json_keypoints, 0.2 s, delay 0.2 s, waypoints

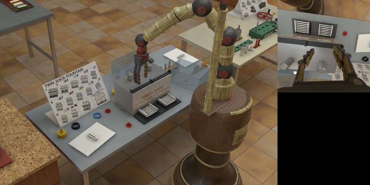R 435 307 263, 0 -1 -100, -17 99 -1, 74. Base. Camera -990 1608 1616, 59 -53 -61, -66 -75 1
{"arm": {"points": [435.1, 307.8, 382.7, 443.3, 260.6, 263.0, 427.2, 353.4, 262.4]}, "base": [0.0, 0.0, 0.000]}

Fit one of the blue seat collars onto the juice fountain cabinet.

{"arm": {"points": [486.0, 416.9, 384.0, 498.7, 371.7, 263.9, 473.6, 462.6, 264.1]}, "base": [-0.1, 0.0, 0.000]}
